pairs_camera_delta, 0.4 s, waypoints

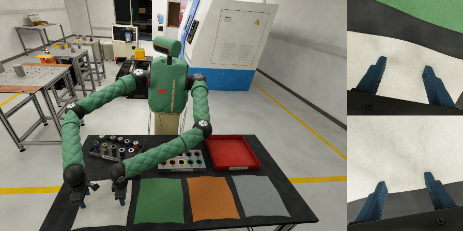R -457 436 852, -7 83 56, 10 56 -82, 58. L -266 436 877, -7 83 56, 11 56 -82, 57. Base. Camera 1747, 7 -83 -56

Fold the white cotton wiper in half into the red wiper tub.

R: position x=-1 y=+12 z=+10 rotation rx=+0.1 ry=+0.0 rz=+0.0 | L: position x=-1 y=+12 z=+10 | base forward=+0 left=+0 turn_left=+0.0
